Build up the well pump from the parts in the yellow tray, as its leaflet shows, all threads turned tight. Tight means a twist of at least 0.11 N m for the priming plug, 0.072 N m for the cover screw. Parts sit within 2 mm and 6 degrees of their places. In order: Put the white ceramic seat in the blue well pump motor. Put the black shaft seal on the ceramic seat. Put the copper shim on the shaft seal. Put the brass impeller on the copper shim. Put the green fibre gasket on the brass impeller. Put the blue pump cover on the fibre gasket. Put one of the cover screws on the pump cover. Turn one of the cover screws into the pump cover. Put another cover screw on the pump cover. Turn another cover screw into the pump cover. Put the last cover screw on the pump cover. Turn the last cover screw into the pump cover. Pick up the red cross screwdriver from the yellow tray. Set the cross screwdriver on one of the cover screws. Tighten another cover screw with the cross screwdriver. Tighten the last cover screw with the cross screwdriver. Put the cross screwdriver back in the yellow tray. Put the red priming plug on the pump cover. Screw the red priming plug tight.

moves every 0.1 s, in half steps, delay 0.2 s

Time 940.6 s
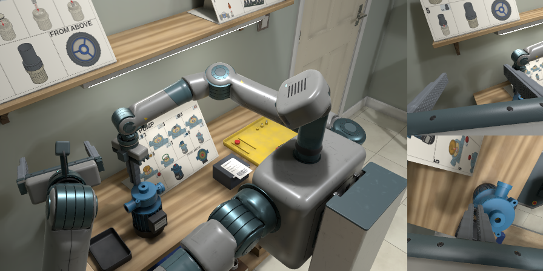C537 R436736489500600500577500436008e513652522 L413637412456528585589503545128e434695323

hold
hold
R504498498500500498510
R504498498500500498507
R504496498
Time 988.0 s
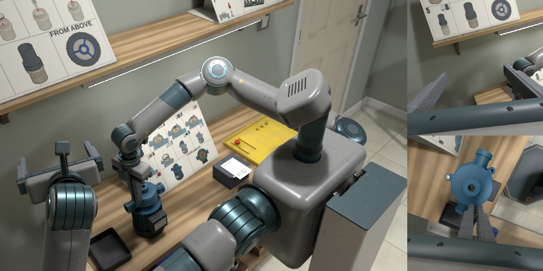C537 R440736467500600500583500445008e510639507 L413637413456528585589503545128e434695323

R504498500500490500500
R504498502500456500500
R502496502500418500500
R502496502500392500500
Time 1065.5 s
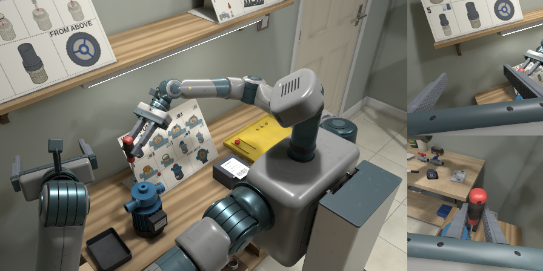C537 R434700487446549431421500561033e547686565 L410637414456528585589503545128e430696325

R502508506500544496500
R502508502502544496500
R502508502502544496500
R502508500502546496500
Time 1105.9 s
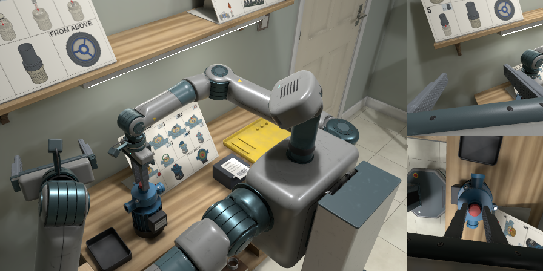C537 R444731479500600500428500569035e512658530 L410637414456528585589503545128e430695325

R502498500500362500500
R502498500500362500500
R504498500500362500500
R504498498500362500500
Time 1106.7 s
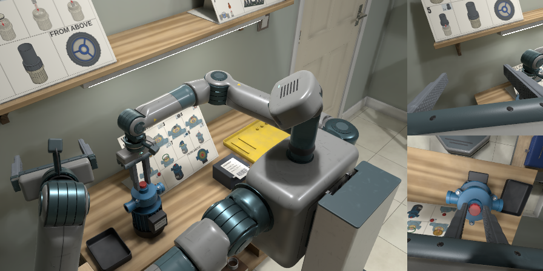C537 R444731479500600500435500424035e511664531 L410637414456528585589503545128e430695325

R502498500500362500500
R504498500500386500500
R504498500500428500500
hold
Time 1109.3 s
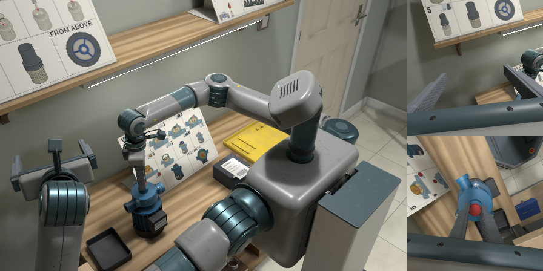C537 R444731479501600500501500400025e511666531 L410637414456528585589503545128e430695325

R502498500500638500500
R502498500500638500500
R504498500500638500500
R504498500500638500500
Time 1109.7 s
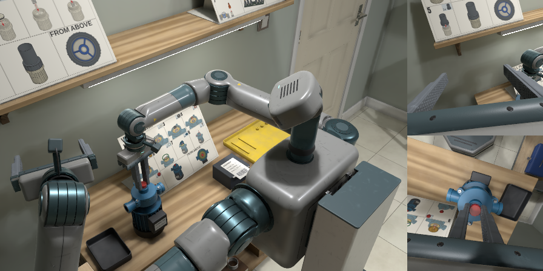C537 R444731479501600500429500430025e512663531 L410637414456528585589503545128e430695325

R504498500502638500500
R504496500502638500500
R504496500500638500500
R504496500500638500500
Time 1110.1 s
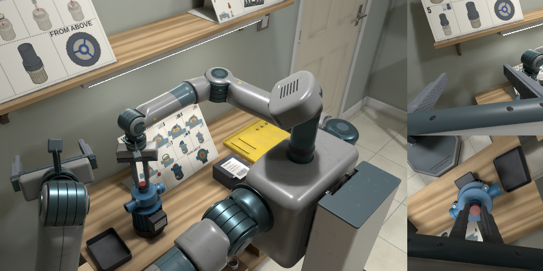C537 R444731479500600499400500503025e512660531 L409637414456528585589503545128e430695325

R504496500500638500500
R504496500500640500500
R504496500500640500500
R504496500500638500500
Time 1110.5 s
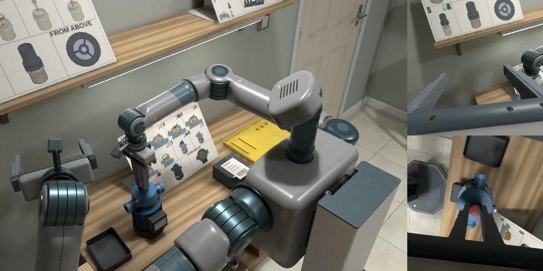C537 R444731479500600499434500575025e512657530 L409637414456528585589503545128e430695325

R504496500502638500500
R504496500500638500500
R504496500500638500500e497470484
R504496500500638500500
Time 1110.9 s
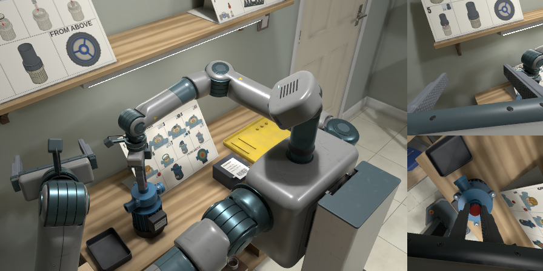C537 R444731479500600500509500600025e513654530 L410637414456528585589503545128e430695325

R504496500500638500500
R504496500500638500500
R504496500500638500500
R504496500500638500500
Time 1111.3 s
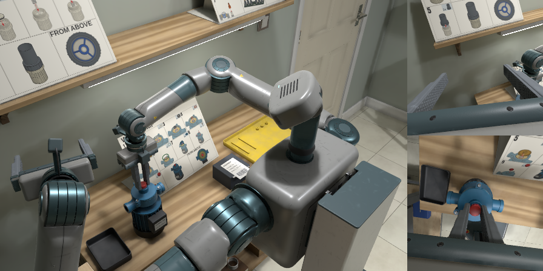C537 R444731479499600500579501562025e513649528 L410637414456528585589503545128e430695325

R504496498500638500500
R504496498500632498500
R504496498500594498500
R504496498500550500500
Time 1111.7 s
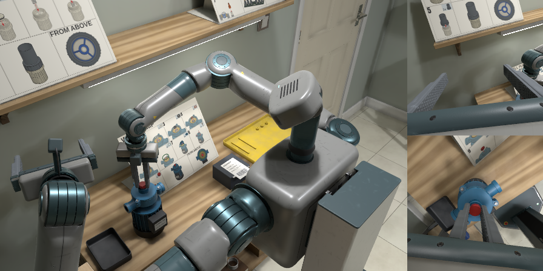C537 R444731479499600500599501486025e513643525 L410637414456528585589503545128e430695325

R504496500500518500500
hold
hold
hold
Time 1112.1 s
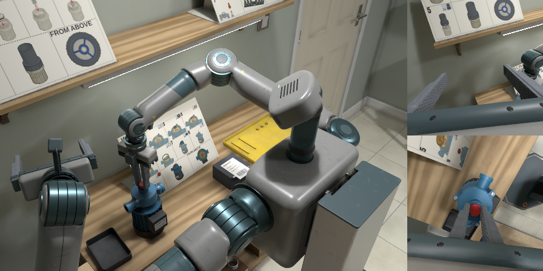C537 R444731479500600500585500447025e514640523 L410637415456528585589503545128e430695325

R504496498500500500510
hold
hold
R502498502
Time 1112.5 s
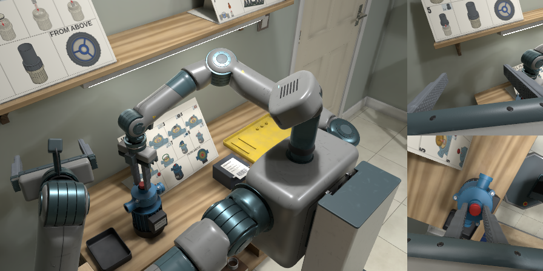C537 R444731479500600500585500447035e514640523 L410637414456528585589503545128e430695325

R502498502500474500500
R502498502500432500500
R504498500500394500500
R504498500500372500500
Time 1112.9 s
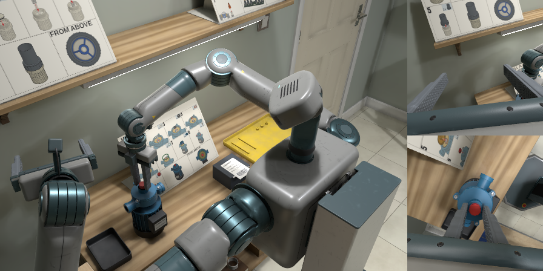C537 R444731479500600500588500453035e513640523 L410637414456528585589503545128e430695325

R504500500500364500500
R502498500500362500500
R502498498500362500500
R502498500500362500500
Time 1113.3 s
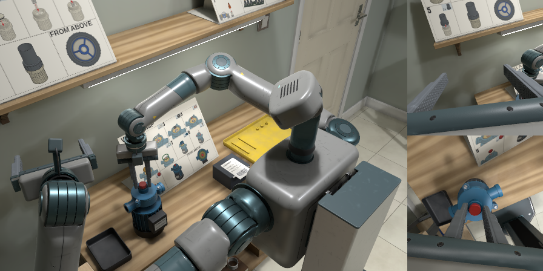C537 R444731479500600500597500525035e513645526 L410637414456528585589503545128e430695325

R504498500500362500500
R504498500500362500500
R504498500500362500500
R504498500500362500500
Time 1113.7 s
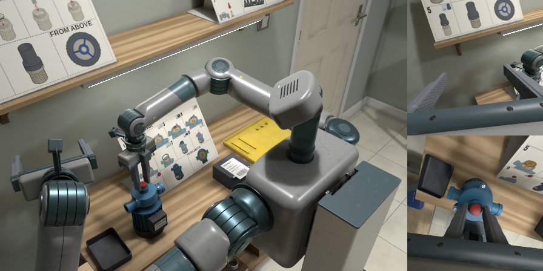C537 R444731479500600500549500587035e513651528 L410637414456528585589503545128e430695325

R502498500500362500500
R502498500500360500500
R502498500500360500500
R504498500500362500500
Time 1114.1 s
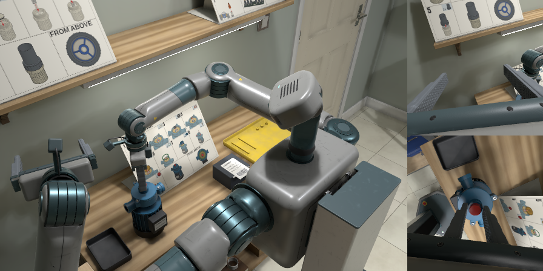C537 R444731479500600500470500595035e512655530 L410637414456528585589503545128e430695325

R504498500500362500500
R504500500500362500500
R504498500500362500500
R502498500500362500500
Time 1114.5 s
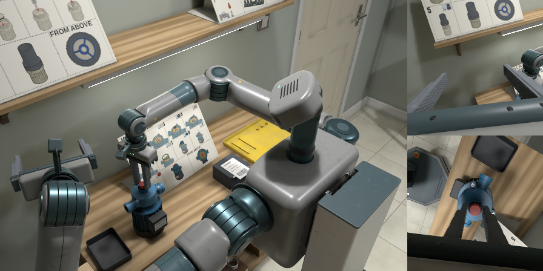C537 R444731479500600500410500543035e512659531 L410637414456528585589503545128e430695325

R504498500500362498500
R504498498500362498500
R504498498500362500500
R504498500500360500500
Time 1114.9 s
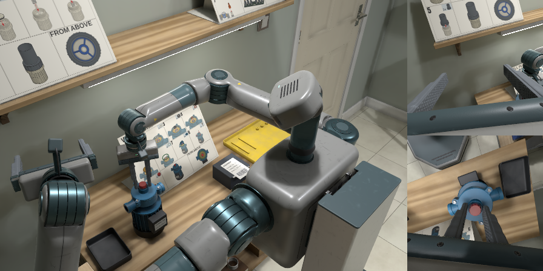C537 R444731479500600500407500464035e512663531 L410637414456528585589503545128e430695325

R504498500500360500500
R502498500500362500500
R502498500500362500500
R502498500500362500500
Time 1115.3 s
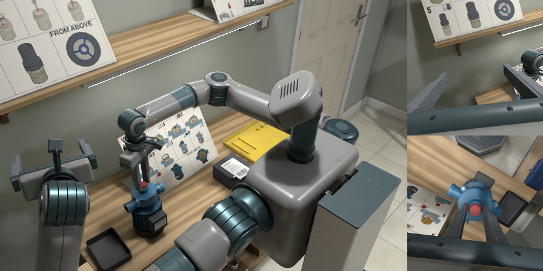C537 R444731479500600500462500407035e511665531 L410637414456528585589503545128e430695325

R504498500500386500500
R504498500500428500500
hold
hold
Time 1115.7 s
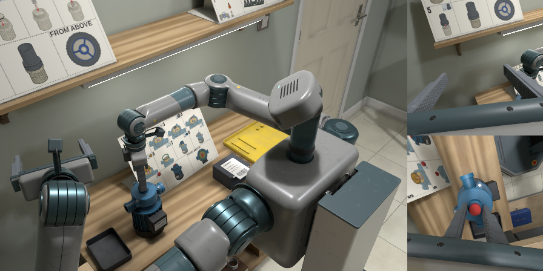C537 R444731479501600500535500406035e511667531 L410637414456528585589503545128e430695325

hold
hold
R504498500500500500466
hold
hold
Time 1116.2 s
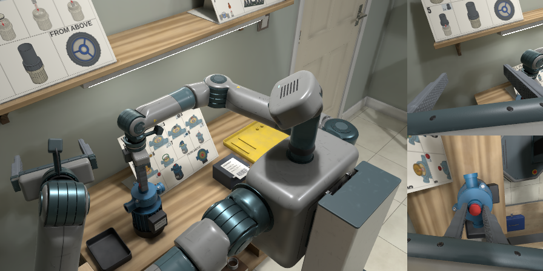C537 R444731479501600500542500409035e511667531 L410637414456528585589503545128e430695325

hold
R504498500500508502500
R504498500500546502500
R504498500500590500500e498486494
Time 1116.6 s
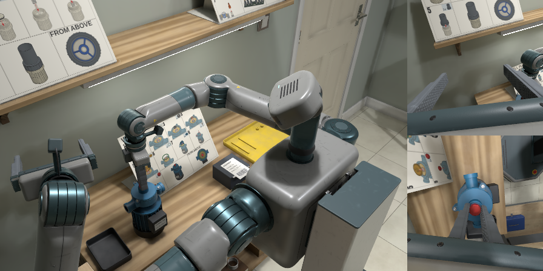C537 R444731479501600500542500409025e511667531 L410637414456528585589503545128e430695325

R504498500500620500500
R502498500500634500500
R502498500500636500500
R502498500500638500500
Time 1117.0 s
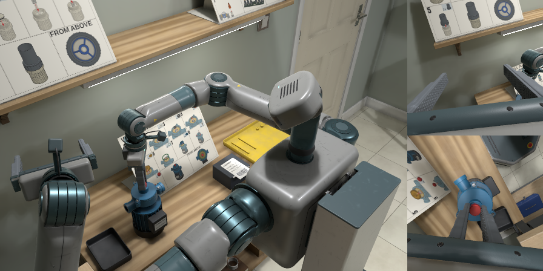C537 R444731479500600500493500400025e511665531 L410637414456528585589503545128e430695325

R504498500500638500500
R504498500500640500500
R504498500500640500500
R504498500500638500500
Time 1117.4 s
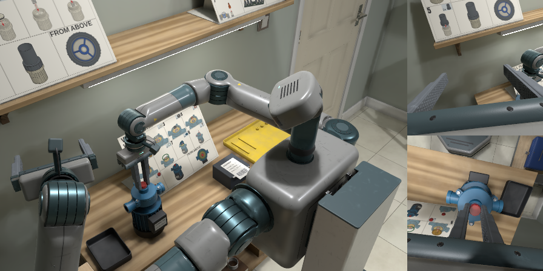C537 R444731479500600499423500437025e512663531 L410637414456528585589503545128e430695325

R504498500500638500500
R504498500500638500500
R504498500500640500500
R504498500500640500500
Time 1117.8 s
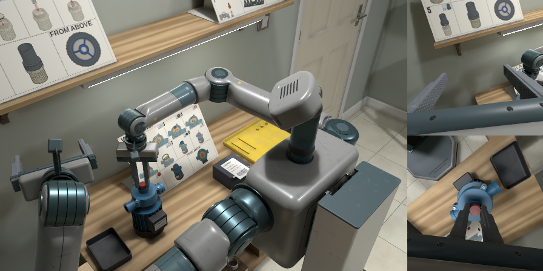C537 R444731479500600499401500513025e512661531 L410637414456528585589503545128e430695325

R504498500500638500500
R504498500500638500500
R504498500500638500500
R504498500500638500500
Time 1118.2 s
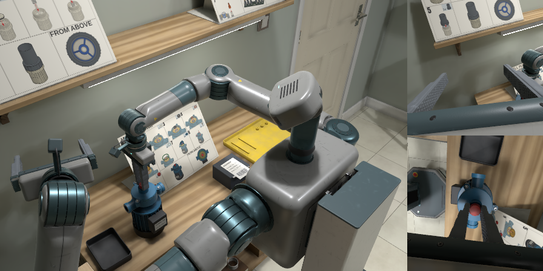C537 R444731479500600500442500581025e512658531 L410637414456528585589503545128e430695325

R504498500500638500500
R504498500500640500500
R504498500500640500500
R504498500500638500500e497470484
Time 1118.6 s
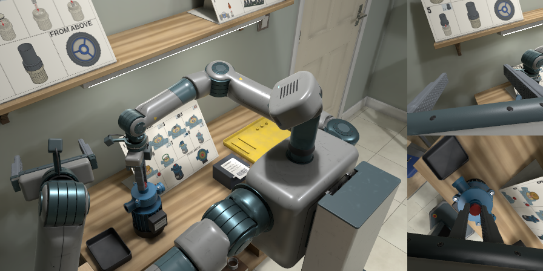C537 R444731479500600500519500598025e513654530 L410637414456528585589503545128e430695325

R504498500500638500500
R504498500500638500500
R504498500500640500500
R504498498500638500500
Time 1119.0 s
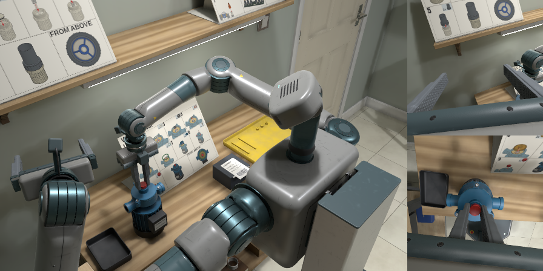C537 R444731479500600500584500554025e513649528 L410637414456528585589503545128e430695325

R504498498500638500500
R504498498500632500500
R504498498500594500500
R504498500500550500500
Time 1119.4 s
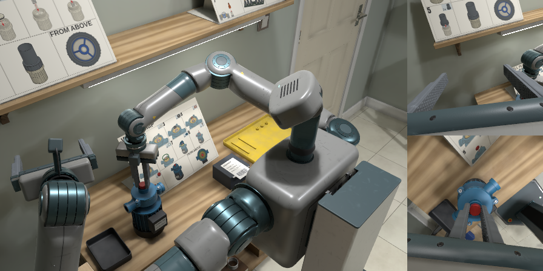C537 R444731479500600500597500475025e513644525 L410637415456528585589503545128e430695325

hold
hold
hold
hold
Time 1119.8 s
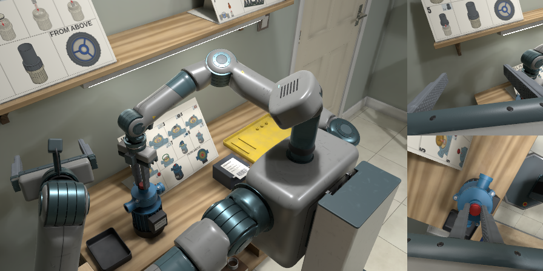C537 R444731479500600500585500447025e513641524 L410637414456528585589503545128e430695325

hold
R504498498500500500510
hold
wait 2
R502498502500480500500
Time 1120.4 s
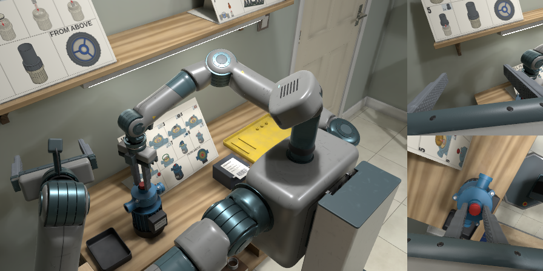C537 R444731479500600500585500447035e513641524 L410637414456528585589503545128e430695325

R502498502500442500500
R502498500500408500500
R504498500500388500500
R502498500500382502500
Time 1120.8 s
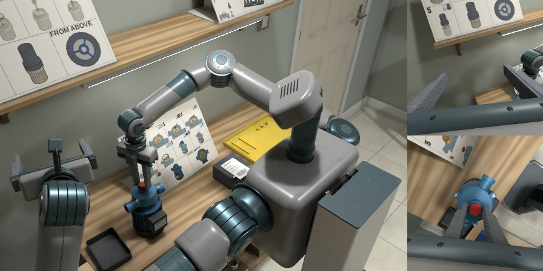C537 R444731479501600500593500463035e513642524 L410637414456528585589503545128e430695325

R504498500500380500500
R502498500500380500500
R504498500500380500500
R502498500500380500500
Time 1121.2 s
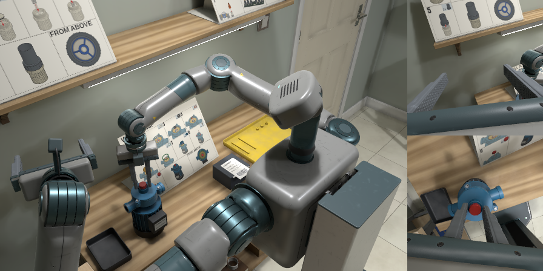C537 R444731479500600500595500531035e513647527 L410637414456528585589503545128e430695325

R504498500500380500500
R502498500500382500500
R504498500500382500500
R504498500500402500500
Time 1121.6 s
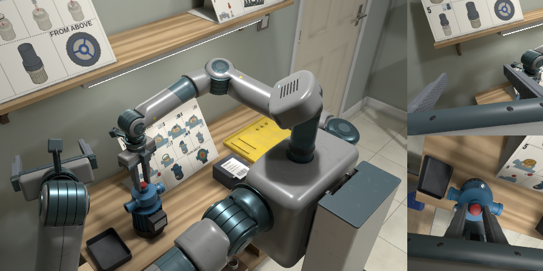C537 R444731479500600500552500585035e512651528 L410637414456528585589503545128e430695325

R504498500500438500500
hold
hold
hold
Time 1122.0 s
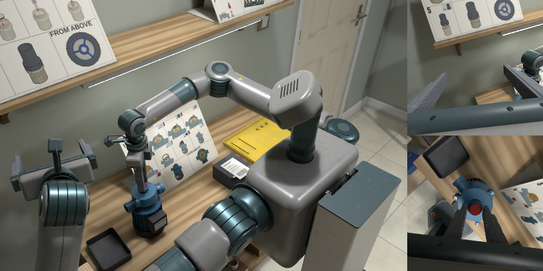C537 R444731479500600500503500600035e512655529 L410637414456528585589503545128e430695325

hold
R502498500498500500492
hold
R502498500500500500492
